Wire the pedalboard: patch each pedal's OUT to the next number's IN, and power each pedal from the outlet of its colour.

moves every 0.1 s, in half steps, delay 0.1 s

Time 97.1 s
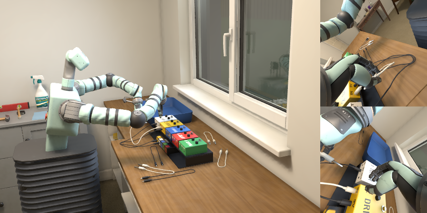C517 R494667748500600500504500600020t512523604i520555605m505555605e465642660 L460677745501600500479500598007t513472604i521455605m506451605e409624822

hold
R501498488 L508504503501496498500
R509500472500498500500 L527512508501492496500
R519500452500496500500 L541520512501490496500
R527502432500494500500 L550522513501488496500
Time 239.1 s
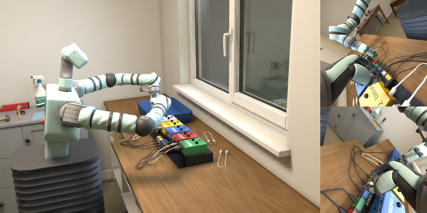C517 R489671700501600499463501593018t513524605i520555605m505555605e477633610 L485660735500600500486500599005t513470605i520453606m507452605e416616782

R586492438500506500500 L489534400498484499500e519514482
R585496439500508500500 L497542409498484499500
R580496443500508500500 L510554422500488497500
R568498451498506499500 L522562441
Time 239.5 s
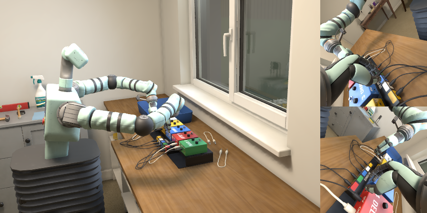C517 R507669687500600501467499595018t513524605i520555605m505555605e477631605 L484669715501600500474500597005t513470605i520453606m507452605e420619779

R551496463498504499500 L534562466500498500500
R530496478498504499500 L539550489500498500500
R512496491 L535528504
L524512508
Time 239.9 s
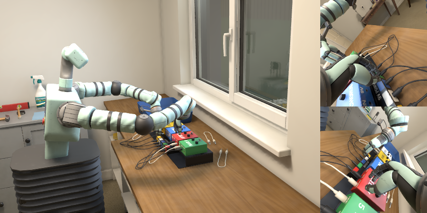C517 R520669679499600500471500596018t513524605i520555605m505555605e477630606 L492682707501600500471500596005t513470605i520453606m507452605e427628768

hold
hold
hold
L499498502
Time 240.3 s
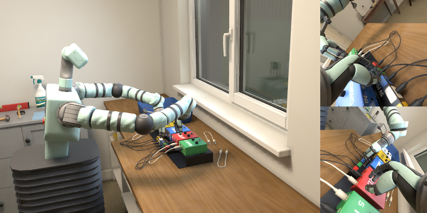C517 R520669678500600500471500596018t513524605i520555605m505555605e477630606 L495684707501600500471500596005t513470605i520453606m507452605e428629767

hold
R496496502
hold
hold
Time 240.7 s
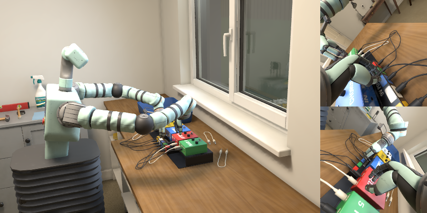C517 R519669679500600500471500596018t513524605i520555605m505555605e477630606 L495684708501600500471500596005t513470605i520453606m507452605e428629767

hold
L502496501
L508496503499502502500
L509496505
L509496505
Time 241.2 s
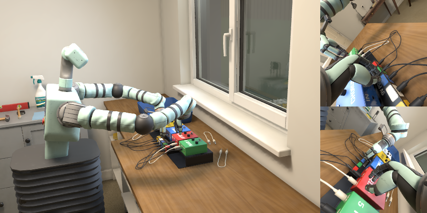C517 R519669679500600500471500596018t513524605i520555605m505555605e477630606 L497684708500600500472500596005t513470605i520453606m507452605e429630766

L508496503
L508496503
R497498500
hold
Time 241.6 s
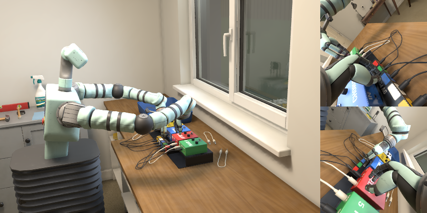C517 R519668679500600500471500596018t513524605i520555605m505555605e477630606 L498683708500600500473500596005t514470605i520453606m507452605e430630765

hold
hold
L515498514
L524500521t501479491m498511495
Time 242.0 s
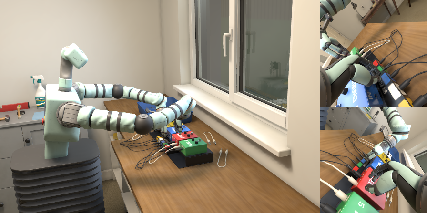C517 R519669679500600500471500596018t513524605i520555605m505555605e477630606 L498684709500600500473500596005t515470605i521453606m507451606e430630765

L519500517
L513498513
hold
hold
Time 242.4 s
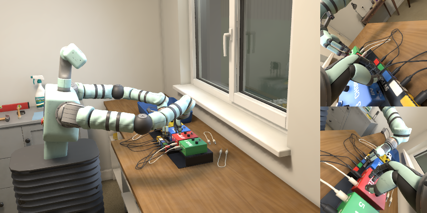C517 R519668678500600500471500596018t513524605i520555605m505555605e477630607 L500684710500600499473500596005t516468604i522451606m507450606e431631762

L502498504t499490497i498507498m499507498
L493496500t499500500i500501500m500501500
L493496500t500501500i500499500m500499500
Lt501501500i500498500m500498500
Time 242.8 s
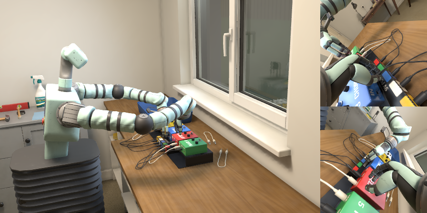C517 R520669679500600500471500596018t513524605i520555605m505555605e477630607 L499684710500600500473500596007t516469605i522451607m507449607e430631764

Lt500502499i500497499m500498499
Lt500502499i500497499m500497499
Lt499506500i499494499m500495499
Lt498505501i498496500m499497500
